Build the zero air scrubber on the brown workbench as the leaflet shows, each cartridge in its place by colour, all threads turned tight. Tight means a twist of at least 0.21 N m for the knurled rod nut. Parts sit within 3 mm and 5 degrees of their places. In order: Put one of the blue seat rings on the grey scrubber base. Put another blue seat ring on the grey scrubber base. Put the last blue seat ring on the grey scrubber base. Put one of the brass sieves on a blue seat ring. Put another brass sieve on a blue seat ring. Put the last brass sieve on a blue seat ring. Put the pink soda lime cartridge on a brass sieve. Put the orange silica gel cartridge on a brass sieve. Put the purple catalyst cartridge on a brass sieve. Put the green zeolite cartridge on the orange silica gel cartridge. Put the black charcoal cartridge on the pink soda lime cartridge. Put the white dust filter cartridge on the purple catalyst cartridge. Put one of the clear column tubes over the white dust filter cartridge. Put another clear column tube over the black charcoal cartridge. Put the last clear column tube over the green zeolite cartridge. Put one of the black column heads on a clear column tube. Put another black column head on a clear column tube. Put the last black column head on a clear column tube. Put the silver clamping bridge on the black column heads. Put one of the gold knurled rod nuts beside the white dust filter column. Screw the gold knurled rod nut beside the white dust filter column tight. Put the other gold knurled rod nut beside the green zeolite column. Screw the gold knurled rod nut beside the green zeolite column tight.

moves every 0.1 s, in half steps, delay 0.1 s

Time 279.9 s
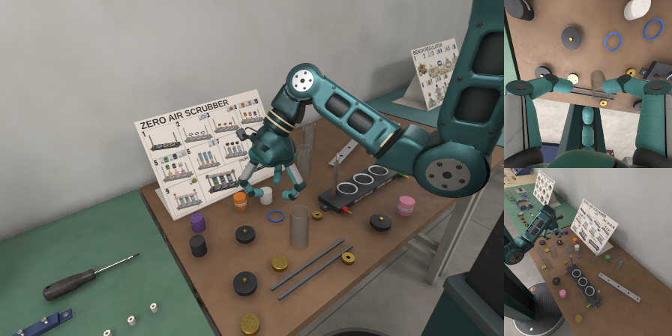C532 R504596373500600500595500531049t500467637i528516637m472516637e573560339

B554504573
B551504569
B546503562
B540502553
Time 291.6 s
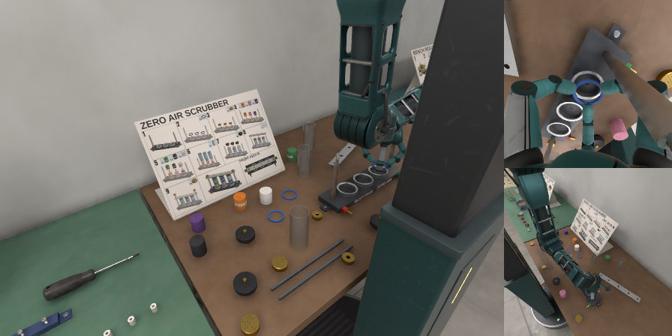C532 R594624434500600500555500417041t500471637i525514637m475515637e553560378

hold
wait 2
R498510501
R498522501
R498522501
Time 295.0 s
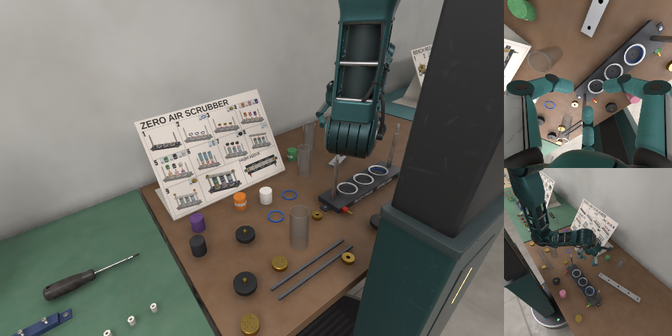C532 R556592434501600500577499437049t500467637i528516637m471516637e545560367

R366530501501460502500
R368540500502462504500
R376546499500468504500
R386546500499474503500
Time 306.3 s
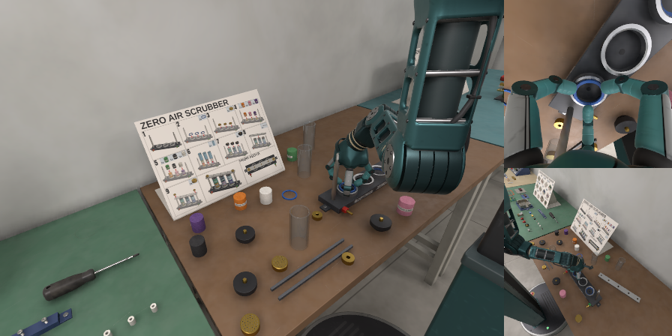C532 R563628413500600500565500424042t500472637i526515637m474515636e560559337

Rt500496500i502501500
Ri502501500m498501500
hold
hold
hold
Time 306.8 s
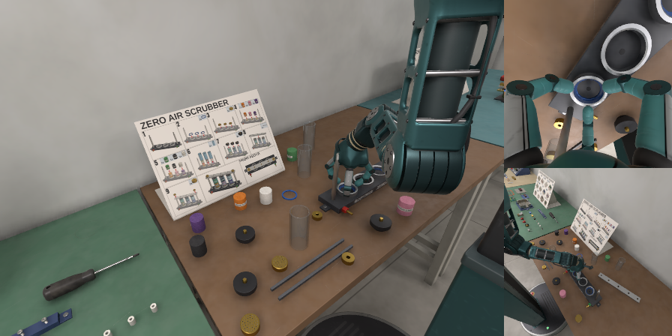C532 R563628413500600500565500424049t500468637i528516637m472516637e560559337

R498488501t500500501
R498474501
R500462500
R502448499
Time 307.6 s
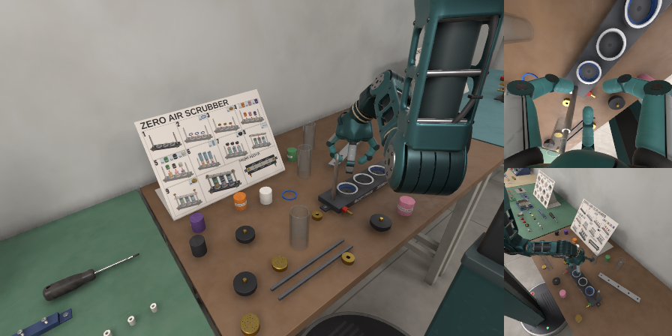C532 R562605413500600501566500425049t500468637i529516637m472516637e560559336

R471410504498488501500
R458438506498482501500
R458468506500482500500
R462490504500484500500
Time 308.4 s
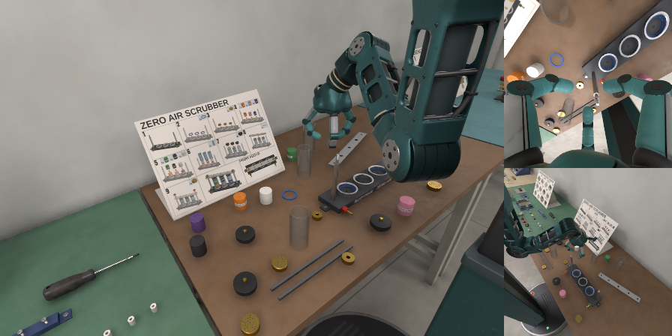C532 R545590415501600500582499443049t500468637i529516637m472516637e564560346

R432568508501476502500
R449562506501484502500
R465548502501490502500
R476536501501492502500
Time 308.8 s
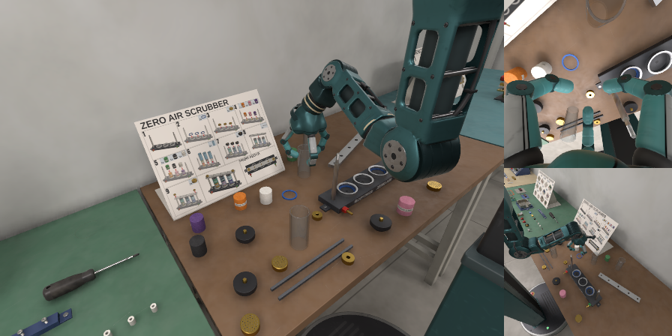C532 R532604417501600500590499456049t500468637i529516637m472516637e565560347

R471548504501490502500
R460568505501488502500
R457578504501488502500
R464578505501490502500
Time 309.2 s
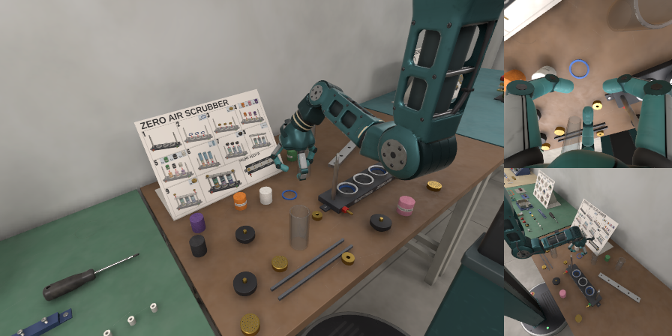C532 R524617418501600500593499464049t500468637i529516637m472516637e564560349

R479564502
R494544501
R500522500
R502506499
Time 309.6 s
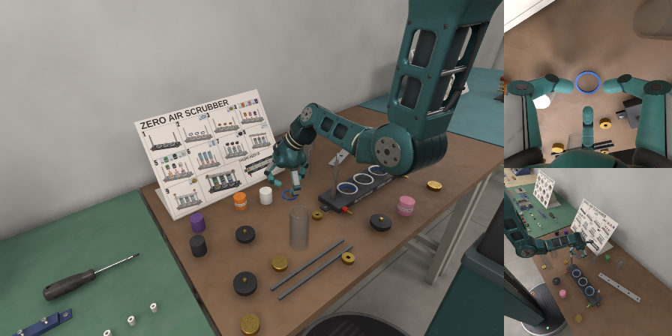C532 R521629418500600500594500467049t500468637i529516637m472516637e563560353

hold
hold
hold
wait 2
R500514500
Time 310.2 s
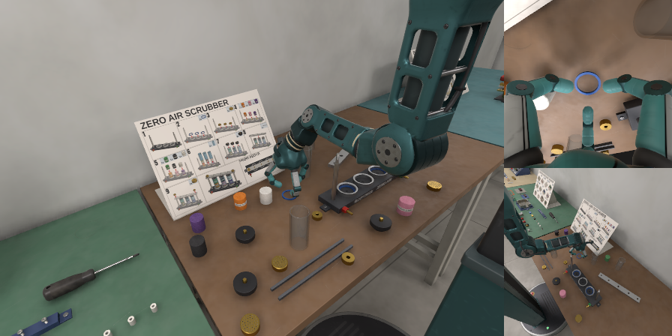C532 R521629418500600500594500467049t500468637i529516637m472516637e563560352

R499530503
R499534503
R498530501
R500518500
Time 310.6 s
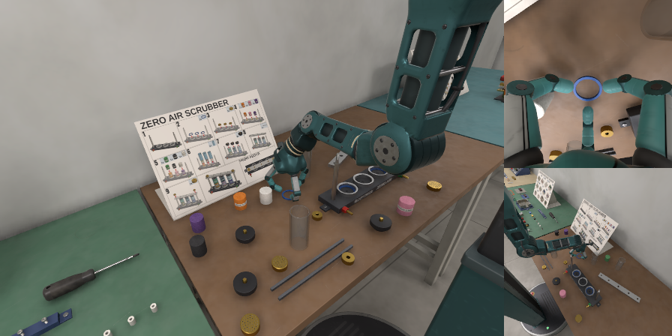C532 R521634418500600500594500467049t500468637i529516637m472516637e563560354

hold
hold
hold
Rt500502499i497499499m503498500
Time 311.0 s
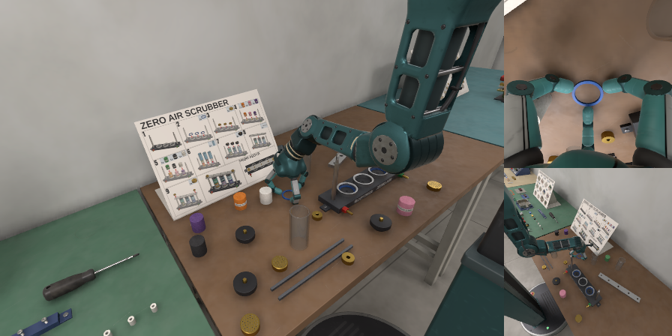C532 R521636418500600500594500467049t500468637i528516637m472516637e563560354

Rt500504499i496497499m505497500
hold
Rt500498500i496498500m501500500
Rt500501499i496498499m504498498
Rt500503498i494497498m507496497
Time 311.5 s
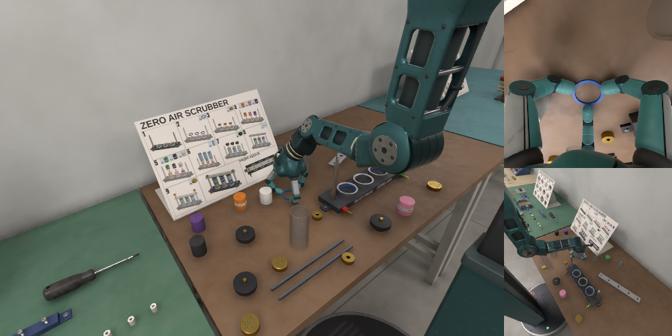C532 R521636418500600500594500467043t500470637i525515636m474515637e563560354

hold
hold
R500492500
R500480500
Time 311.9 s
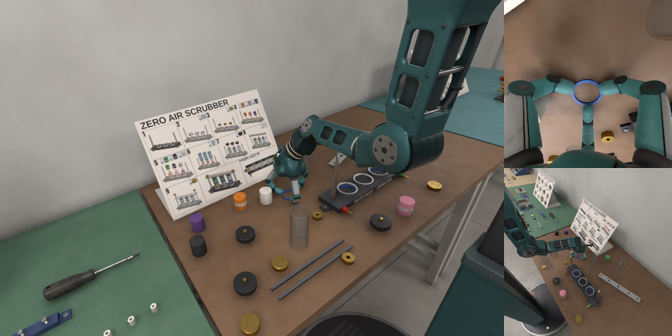C532 R521636418500600500594500467042t500469636i524514636m475514636e563560354

R498470501
R501464502
R510452506500504500500
R522438513500508500500
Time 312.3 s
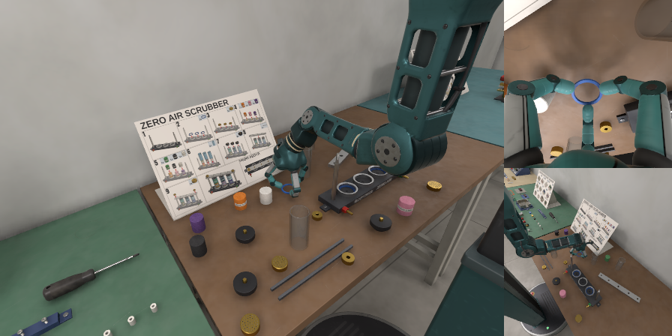C532 R521629419500600500594500466041t500469636i524514636m475514637e563560353

R541424526500516500500
R558414538499526498500
R570412545499530498500
R576420544499532498500
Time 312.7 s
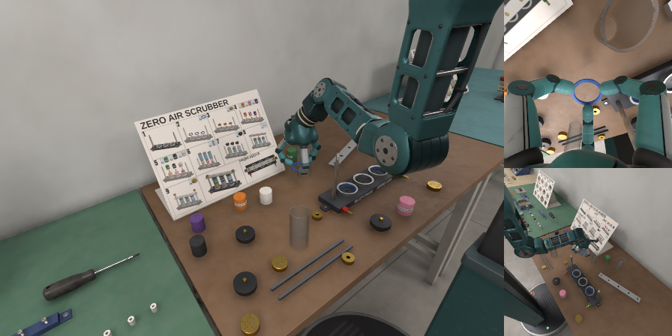C532 R533609426500600501587501450041t500469636i524514637m476514637e563560353

R582438537499532498500
R586460528499532498500
R590492512499532498500
R589522499500532500500
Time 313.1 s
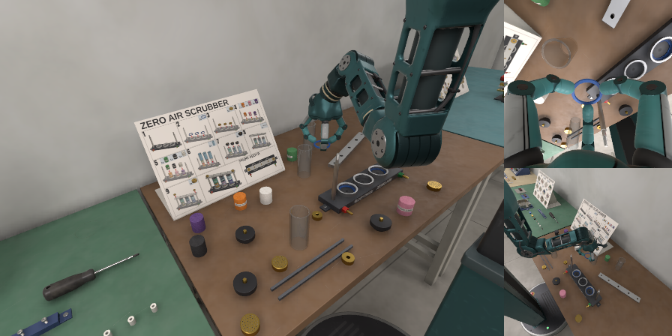C532 R552600432500600500572500431041t500469636i524514637m476514637e564560356

R588554484500532500500
R586574474499532498500
R581582470501530497500
R571576472501528497500
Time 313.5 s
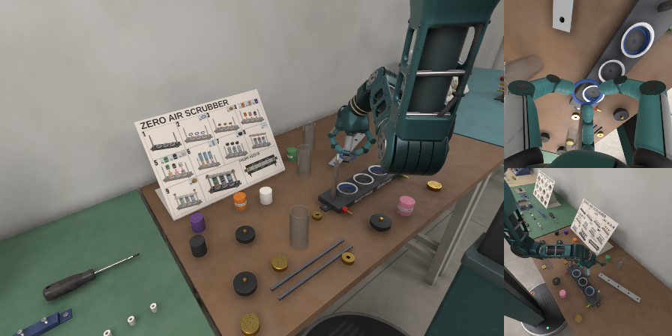C532 R568612428499600500556500417041t500469636i524514637m476514637e563560351

R552558478501520497500
R533538485501514497500
R517520494
R505506497
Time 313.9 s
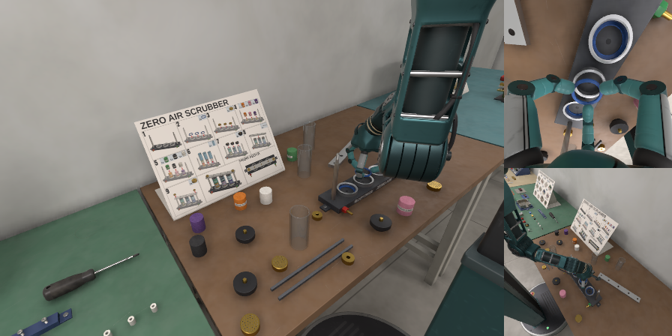C532 R578623424499600500543500410041t500469636i524514637m476514637e561560347

hold
hold
hold
Rt500504499i496496498
Ri496496498
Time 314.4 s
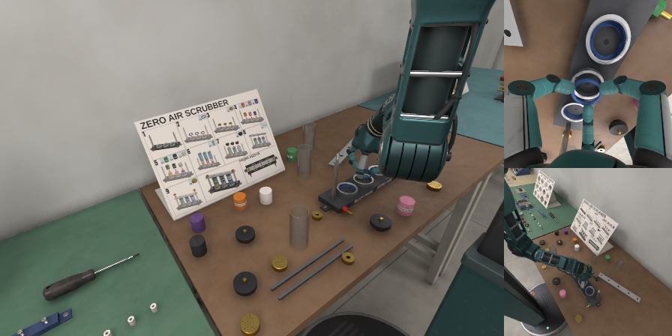C532 R579623424500600500544500410041t500469636i524514637m476514637e561560347

Ri496496498
Ri496496497
Ri496496497
R500502500i496496497
R500510500i496496497
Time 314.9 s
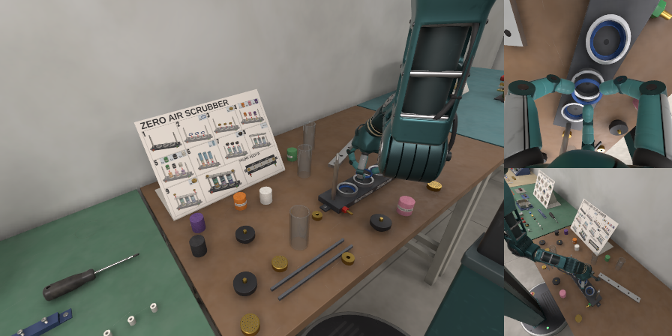C532 R579624424500600500544500410041t500469637i524514636m476514637e561560347

R499520498i496496497
R499522498i496496497m505496497
R499518498i496496497
R500510500i496496498
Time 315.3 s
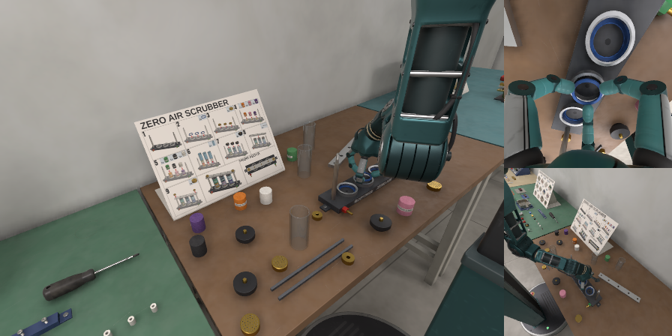C532 R579627423500600500544500410041t500469637i524514636m476514637e561560347

Ri496496498m505496498
Ri496496498
Rt500504498i496496498
Rt500503498i497497498m504497498
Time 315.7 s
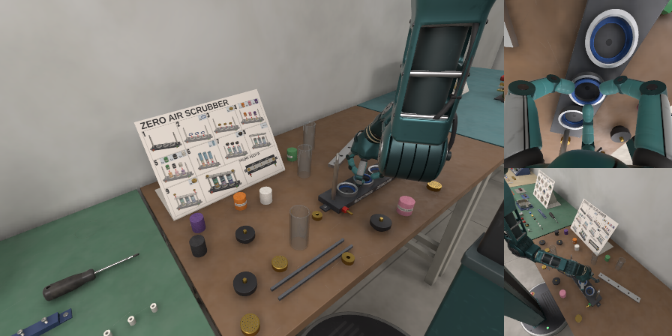C532 R579628423500600500544500410041t500469637i524514636m476514637e561560347

Rt500501499i499499499m501499499
Rt500499500i501500500m499500500
Rt500498500i501501500m499501500
Rt500497500i502501500m498501500
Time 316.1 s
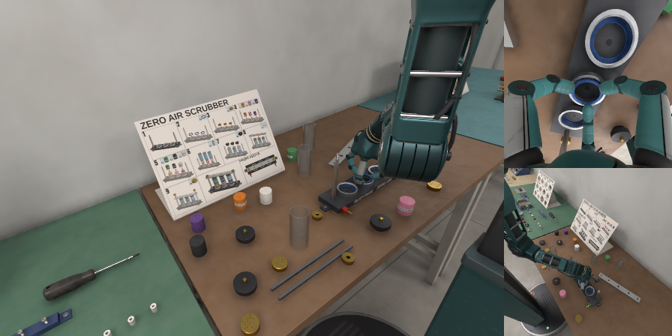C532 R579628423500600500544500410042t500469636i524514636m475514637e561560347

Rt500498501i504502501m496502501
Rm497502500
hold
hold
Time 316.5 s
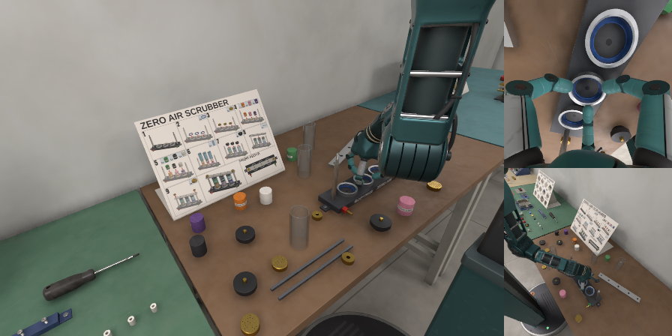C532 R579628423500600500544500410048t500466637i528516637m472516637e561560347

Rt500501500
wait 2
R500486500t500501499i500500499m500500499
R500472500
R500458500t500500499
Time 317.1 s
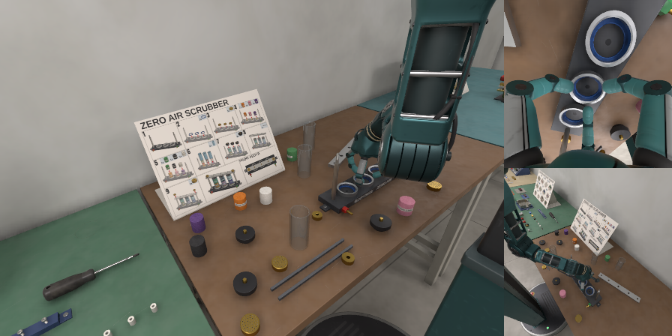C532 R579625423500600500544500410048t500468637i528516636m472516636e561560346

R500442500
R500414500
R495392498498498501500
R478392496498488501500
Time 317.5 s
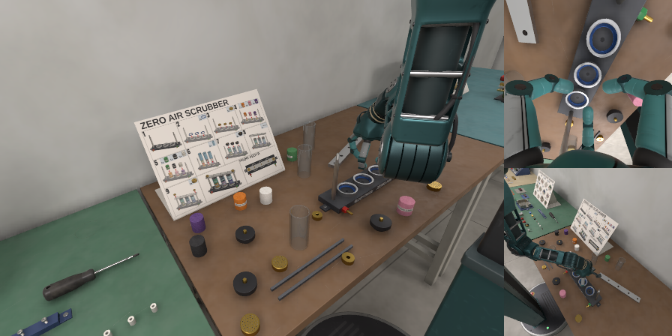C532 R578610423500600501544501410049t500468636i528516636m472516636e561560346

R459404494498478501500
R440428493498470501500
R433452492498468501500
R444472493500472500500
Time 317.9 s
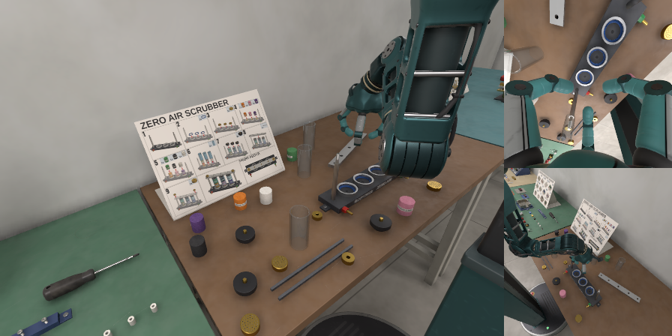C532 R567591421500600500561500421049t500468636i528516636m472516636e563560349

R458486492500478500500
R450490490498472501500
R434486485498464501500
R417484475498454501500
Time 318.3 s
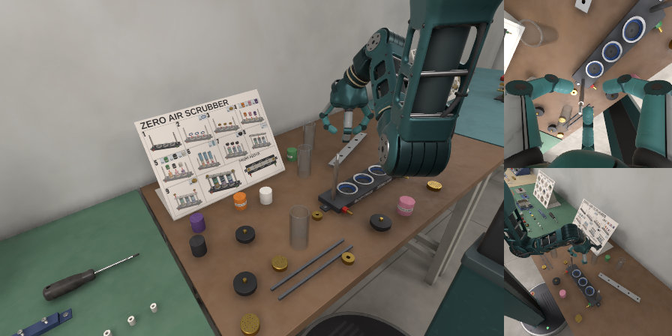C532 R557588420501600500575500433049t500468636i528516636m472516636e563560349

R408486466499448503500
R419490465501452502500
R438494467499462503500
R457496473499472503500
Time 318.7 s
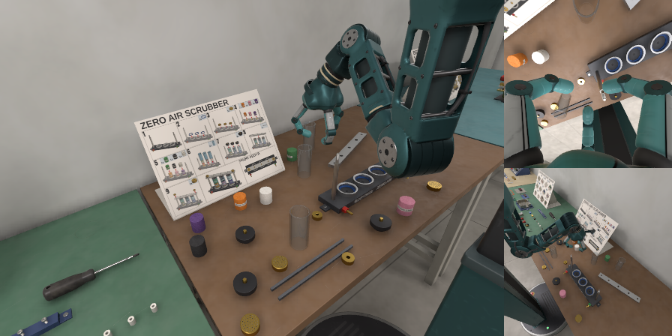C532 R539585413501600501593499464049t500468636i528516636m472516636e564560349

R466498477499476503500
R459500467498470501500
R445504454498460501500
R438508440500450500500
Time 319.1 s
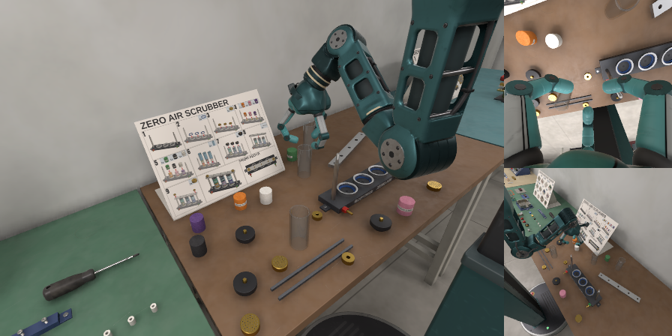C532 R530585406500600500599500486049t500468636i528516636m472516636e564560349

R438512433500448500500
R453512439499456503500
R469512453499468503500
R476512463498474501500
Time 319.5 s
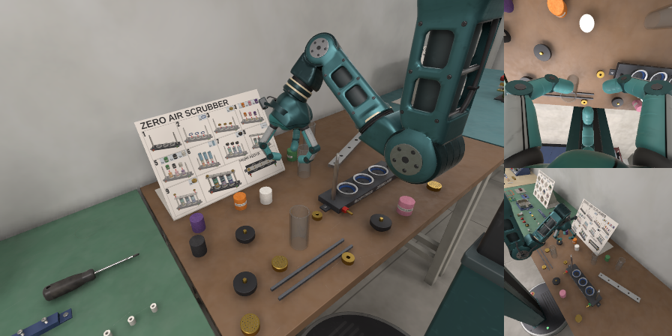C532 R518588392501600501598499521049t500468636i528516636m472516636e566560347

R479512464498476501500
R476518449498466501500
R472526431498454501500
R475534421498450501500
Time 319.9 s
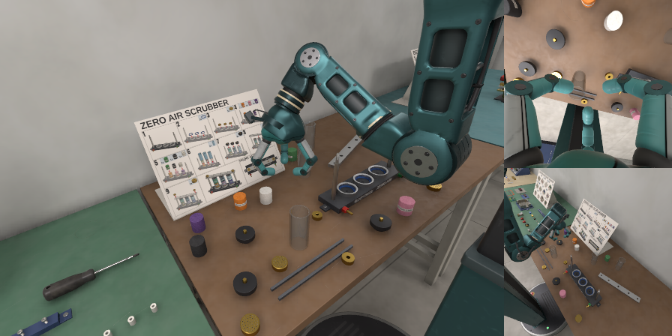C532 R513591382501600500590499544049t500468636i528516636m472516636e569560346

R480536422498450501500
R488530437499460503500
R492522454499472503500
R496522462498476501500
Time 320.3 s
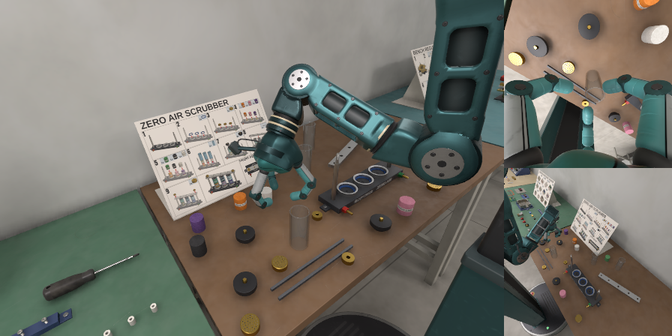C532 R509598367500600501571500571049t500468636i528516636m472516636e574560345

R497530459498474501500
R496552448500466500500
R496574444500464500500
R498590461498474501500
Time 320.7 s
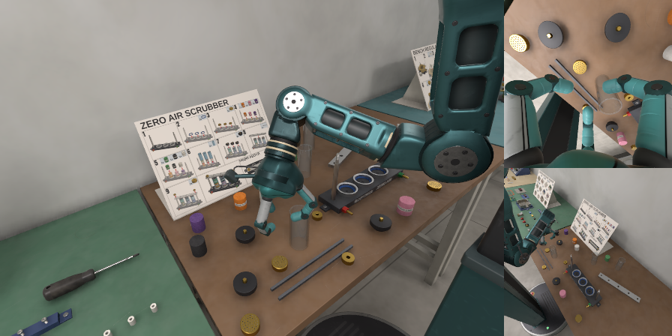C532 R508608357500600501553499585049t500468636i528516636m472516636e577559346

R500598482498488501500
R500580496
R500554500
R500526500
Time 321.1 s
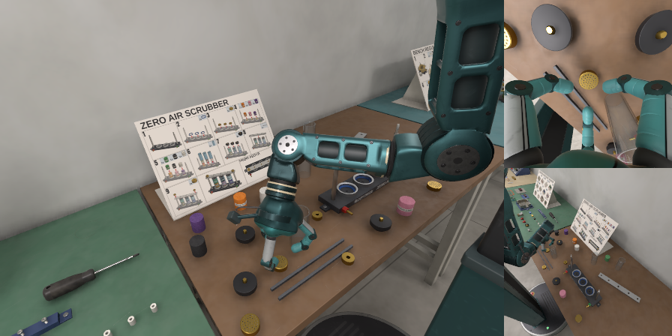C532 R508626353501600500545500589049t500468636i528516636m472516636e577559347

R500508500
hold
hold
hold
hold
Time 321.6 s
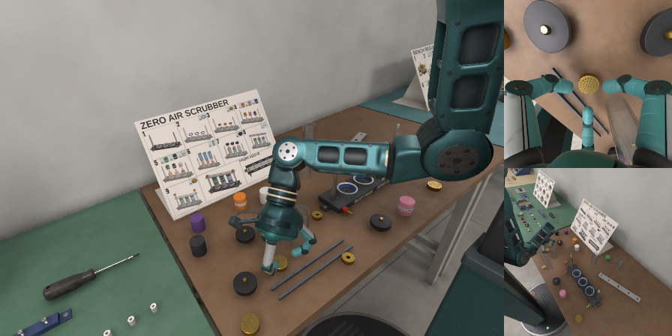C532 R508628353500600500545500589049t500468636i528516636m472516636e577559347

hold
R498516501
R498532501
R499536503
R499532503
